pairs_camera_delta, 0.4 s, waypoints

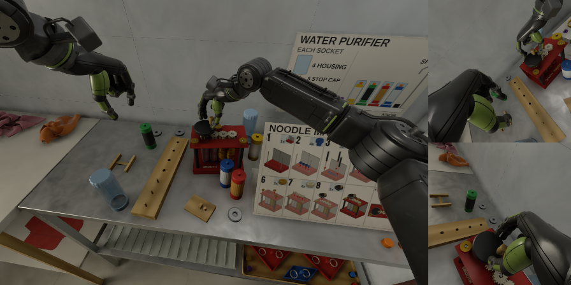R -19 -72 601, -22 75 62, -56 -62 55, 40, tips 15 19 124, 24 74 125, 6 75 125, -10 40 66, -22 39 59. L -204 -79 408, 1 71 70, -30 67 -68, 26, tips 15 -19 124, 15 -75 126, 6 -44 74, -10 -40 66, -21 -39 60. Base. Head 8 44. Camera 1406, 0 -72 -70

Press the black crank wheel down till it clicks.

R: position x=-6 y=+1 z=-2 rotation rx=+3.9 ry=-7.7 rz=-14.7 grip=+1 thumb thumb_x=+0 thumb_y=+0 thumb_z=+0 index index_x=+0 index_y=+0 index_z=-1 middle middle_x=+0 middle_y=+1 middle_z=+0 ring ring_x=+0 ring_y=+0 ring_z=+0 little little_x=+1 little_y=+0 little_z=-1 | L: position x=+0 y=+0 z=+0 rotation rx=+0.0 ry=+0.0 rz=+0.0 grip=+1 thumb thumb_x=+0 thumb_y=+0 thumb_z=+0 index index_x=+0 index_y=+0 index_z=+0 middle middle_x=+0 middle_y=+0 middle_z=+0 ring ring_x=+0 ring_y=+0 ring_z=+0 little little_x=+0 little_y=+0 little_z=-1 | base forward=+0 left=+0 turn_left=+0.0
